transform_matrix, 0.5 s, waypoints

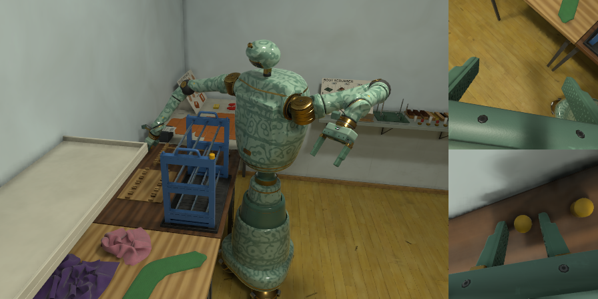R 420 -650 18, 28 -38 -88, -79 -61 0, 41. L 243 527 442, 63 0 -78, -18 -97 -15, 110. Base. Camera 1157 1158 1004, -53 -71 -46, -81 59 2
right matrix: 0.538 -0.794 0.284 0.420 -0.698 -0.608 -0.377 -0.650 0.472 0.005 -0.881 0.018; gripper: 0.041
left matrix: 0.754 -0.180 0.631 0.243 -0.234 -0.972 0.002 0.527 0.614 -0.149 -0.775 0.442; gripper: 0.110
base: 0.000 0.000 0.000

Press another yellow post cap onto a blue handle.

right matrix: 0.540 -0.794 0.281 0.420 -0.701 -0.608 -0.372 -0.651 0.466 0.004 -0.885 0.021; gripper: 0.000
left matrix: 0.753 -0.186 0.631 0.243 -0.230 -0.973 -0.012 0.527 0.616 -0.136 -0.775 0.442
